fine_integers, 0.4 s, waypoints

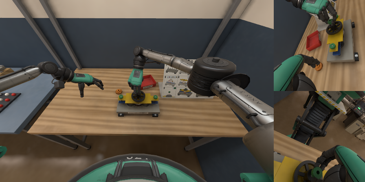R 464 -9 181, 0 0 -100, -97 26 0, 20, tips 15 29 124, 24 64 125, 7 64 125, -10 43 56, -22 42 51. L 450 266 195, 0 0 -100, -56 83 0, 96, tips 15 12 123, 24 -105 124, 6 -106 125, -10 -40 66, -22 -39 60. Base. Head 0 47. Camera 91 1 604, 66 0 -75, 0 -100 0
46392,-853,18051,19101,-24884,28,2001,1519,2867,12417,2357,6380,12524,655,6357,12452,-1002,4278,5598,-2200,4187,5088,44957,26569,19497,9213,-29993,-18,9600,1510,1230,12299,2387,-10540,12434,593,-10622,12529,-973,-4005,6570,-2169,-3889,5976,0,0,0,5,8212

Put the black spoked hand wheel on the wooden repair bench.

46385,-883,20021,19076,-24841,95,510,1811,4576,11910,2267,5556,12321,661,5746,12237,-1013,4300,5587,-2135,4108,5167,44901,26532,19532,9214,-30000,-20,9600,1498,1198,12309,2351,-10557,12427,549,-10623,12529,-977,-4035,6573,-2156,-3889,5968,6,6,-3,6,8188
